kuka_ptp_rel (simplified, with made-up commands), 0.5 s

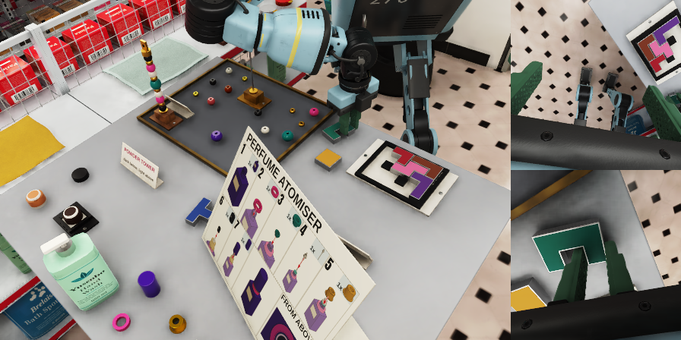R joints 123 42 -110 132 75 -75 56, 366 -156 16, 0 0 -100, -59 81 0, 21. L joints 140 33 -83 99 -74 103 -111, 501 143 282, 1 0 -100, 1 -100 0, 110. Torso joints 301. Base. Camera 1149 -288 710, -68 -9 -73, -5 100 -7

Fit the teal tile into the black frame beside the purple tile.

R: PTP_REL {A1 2.66, A2 0.12, A3 0.60, A4 0.67, A5 3.10, A6 -0.47, A7 -1.54}
R: GRIP(0.3)
L: PTP_REL {A1 -0.18, A2 0.01, A3 -0.11, A4 0.04, A5 -0.11, A6 -0.14, A7 -0.02}
SET_torso({t1 1.5})
